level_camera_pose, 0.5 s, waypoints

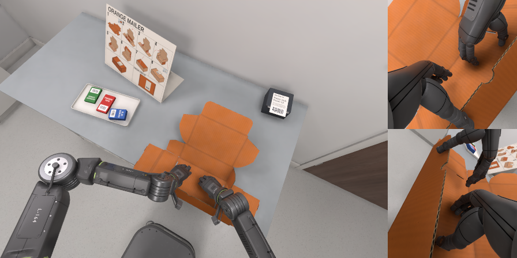R 76 837 71, 0 100 0, -68 0 74, 54, tips 13 8 104, 17 76 105, 3 73 105, -10 76 102, -23 78 91. L -33 799 105, -9 99 -10, -66 -13 -74, 81, tips 14 10 104, 18 -89 104, 3 -90 105, -11 -90 102, -24 -88 86. Base. Camera 851, 2 92 39, 100 -2 0
R519709268500600500432500574054t500500500i500500500m500500500r500500500l500500500 L492700276491599490434487426081t500500500i500500500m500500500r500500500l500500500 B500500500

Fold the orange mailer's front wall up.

R519712267500600499432501574058t499497500i501499499m500502501 L487703267488598488432483429081t500496501
